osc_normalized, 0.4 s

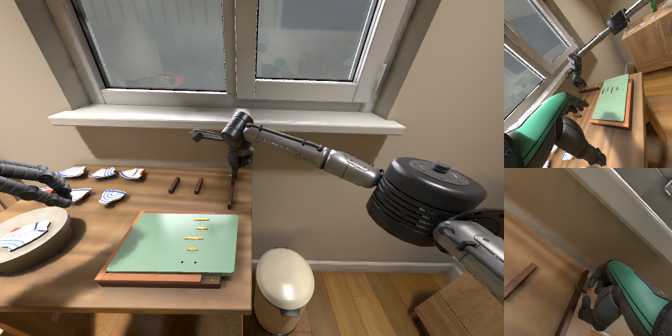R 714 -10 38, -2 1 -100, 99 -10 -2, 7, tips 18 31 106, 18 63 108, 6 43 74, -10 40 66, -21 39 60. L 433 310 167, 13 -22 -97, -52 82 -26, 93, tips 15 8 124, 21 -101 126, 4 -101 126, -13 -102 122, -28 -102 104. Base. Camera 229 -9 387, 82 -9 -56, -9 -100 3

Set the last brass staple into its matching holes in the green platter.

[0.003, 0.000, -0.022, 0.000, 0.000, 0.000, 0.84, 0.000, 0.000, 0.000, 0.000, 0.000, 0.000, 0.000, 0.000, 0.000, 0.000, 0.000, 0.000, 0.000, 0.000, 0.000, 0.000, 0.000, 0.000, 0.000, 0.000, 0.000, -0.94, 0.000, 0.000, 0.000, 0.000, 0.000, 0.000, 0.000, 0.000, 0.000, 0.000, 0.000, 0.000, 0.000, 0.000, 0.000, 0.000, 0.000, 0.000]
